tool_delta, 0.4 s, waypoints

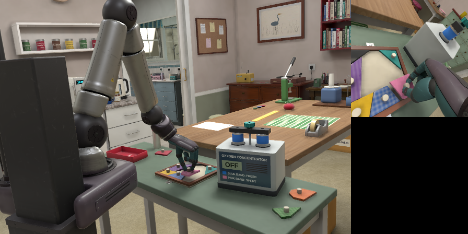R 16 397 1053, 0 100 0, 100 0 -6, 2, tips 16 35 124, 16 59 125, 7 44 66, -10 41 59, -21 41 54. Camera 451, -2 19 98, 100 8 0

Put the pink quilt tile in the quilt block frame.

R500500515500500500498t501507498i501493498m500500500r500500501l500500500
